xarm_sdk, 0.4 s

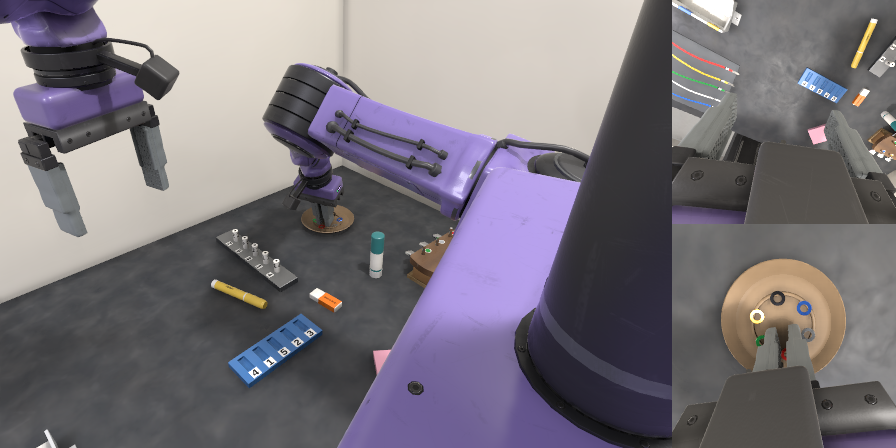R 517 -584 21, 2 -28 -96, -100 -7 0, 11. L 482 -92 333, 0 0 -100, 0 -100 0, 94. Base. Camera 90 146 560, 40 -73 -55, -88 -48 0
right.set_servo_cartesian([517.0, -584.0, 20.9, -179.7, -16.3, -85.9])
right.set_gripper_position(100)
left.set_servo_cartesian([482.3, -92.2, 333.0, -180.0, 0.0, 0.0])
left.set_gripper_position(850)
base.move(0.0, 0.0, 0.0)

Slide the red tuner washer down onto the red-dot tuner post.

right.set_servo_cartesian([517.4, -581.2, 27.3, -179.3, -17.7, -76.0])
right.set_gripper_position(154)
left.set_servo_cartesian([482.2, -92.1, 333.1, -180.0, 0.0, 0.0])
base.move(0.3, 0.0, 0.0)
